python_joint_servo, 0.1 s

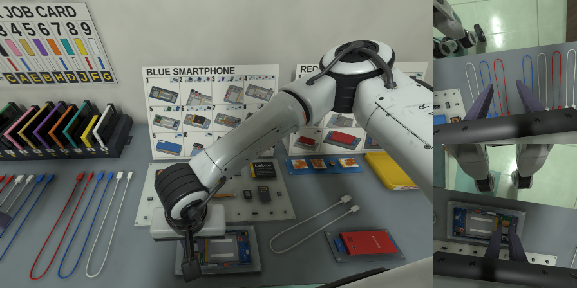R joints 92 12 -111 118 -98 71 -61, 295 -9 25, 0 0 -100, 22 98 0, 16. L joints 118 73 -114 113 98 -90 26, 397 365 165, 0 0 -100, 20 98 0, 60. Torso joints 359. Base. Camera 147 -21 525, 66 -18 -73, -26 -97 0
right.servo_j([1.604, 0.207, -1.933, 2.052, -1.712, 1.237, -1.060])
right.gripper.move(0.016)
left.servo_j([2.066, 1.279, -1.998, 1.968, 1.718, -1.565, 0.460])
left.gripper.move(0.060)
torso.move(0.359)
base.move(0.000, 0.000, 0.000)

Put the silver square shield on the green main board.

right.servo_j([1.606, 0.202, -1.935, 2.057, -1.721, 1.239, -1.051])
right.gripper.move(0.031)
